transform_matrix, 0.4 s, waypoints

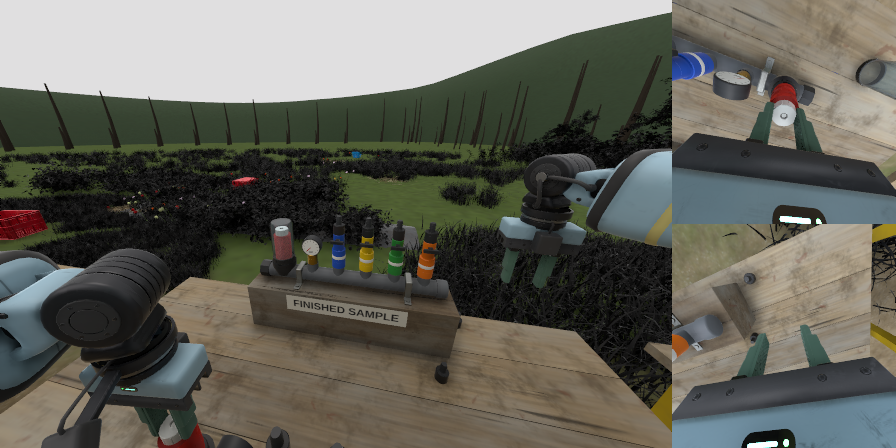R 601 -382 230, 0 -1 -100, -32 -95 1, 45. L 393 214 149, -1 0 -100, 7 100 0, 29. Base. Camera 216 0 502, 93 0 -37, 0 -100 0
right matrix: 0.947 -0.321 -0.003 0.601 -0.321 -0.947 -0.012 -0.382 0.001 0.012 -1.000 0.230; gripper: 0.045
left matrix: -0.997 0.074 -0.008 0.393 0.074 0.997 -0.004 0.214 0.008 -0.005 -1.000 0.149; gripper: 0.029
base: 0.000 0.000 0.000

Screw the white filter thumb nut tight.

right matrix: 0.947 -0.321 -0.004 0.602 -0.321 -0.947 -0.012 -0.381 0.000 0.013 -1.000 0.229
left matrix: -0.997 0.082 0.001 0.395 0.082 0.997 -0.004 0.214 -0.001 -0.004 -1.000 0.150; gripper: 0.046
